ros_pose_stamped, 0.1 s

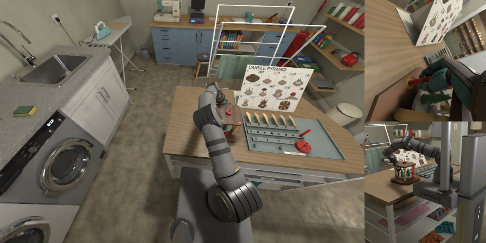R 585 -53 72, -16 -5 -99, 26 -97 1, 7, tips 12 30 104, 20 50 105, 5 48 105. Base. Camera 12 167 709, 58 6 -81, 11 -99 0
pose: {position: {x: 0.5847, y: -0.0529, z: 0.0722}, orientation: {x: 0.988, y: 0.128, z: -0.083, w: 0.016}}
gripper: {position: 0.0069}
thumb: {thumb_x: 0.0120, thumb_y: 0.0296, thumb_z: 0.1044}
index: {index_x: 0.0198, index_y: 0.0502, index_z: 0.1051}
middle: {middle_x: 0.0052, middle_y: 0.0480, middle_z: 0.1052}
base: {forward: 0.0000, left: 0.0000, turn_left: 0.000}

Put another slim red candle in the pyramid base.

pose: {position: {x: 0.5848, y: -0.0530, z: 0.0716}, orientation: {x: 0.988, y: 0.128, z: -0.083, w: 0.016}}
gripper: {position: 0.0070}
thumb: {thumb_x: 0.0120, thumb_y: 0.0286, thumb_z: 0.1044}
index: {index_x: 0.0198, index_y: 0.0512, index_z: 0.1051}
middle: {middle_x: 0.0052, middle_y: 0.0490, middle_z: 0.1052}
base: {forward: 0.0000, left: 0.0002, turn_left: 0.000}
